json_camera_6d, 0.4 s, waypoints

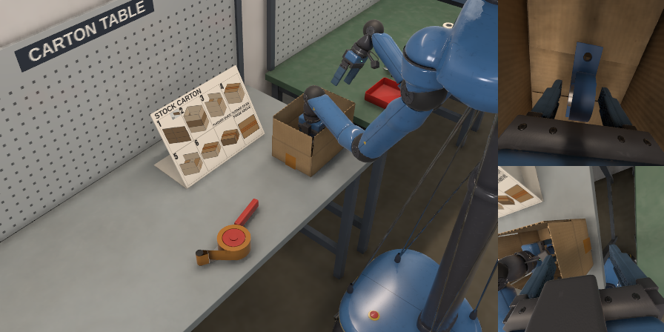R 359 -329 2018, -43 75 51, 61 -17 77, 94. L 237 -87 2010, 2 73 68, 75 44 -50, 62. Base. Camera 1348, -2 -73 -68
{"right": {"position": [0.359, -0.329, 2.018], "rotation": [-0.664, -0.640, 0.387, 0.614, -0.171, 0.770], "gripper": 0.094}, "left": {"position": [0.237, -0.087, 2.010], "rotation": [0.664, -0.522, 0.536, 0.748, 0.439, -0.498], "gripper": 0.062}, "base": [0.000, 0.000, 0.000]}

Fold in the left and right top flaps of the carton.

{"right": {"position": [0.359, -0.329, 2.018], "rotation": [-0.662, -0.640, 0.391, 0.616, -0.167, 0.770], "gripper": 0.094}, "left": {"position": [0.237, -0.111, 1.987], "rotation": [0.664, -0.522, 0.535, 0.747, 0.439, -0.498], "gripper": 0.062}, "base": [0.000, 0.000, 0.000]}
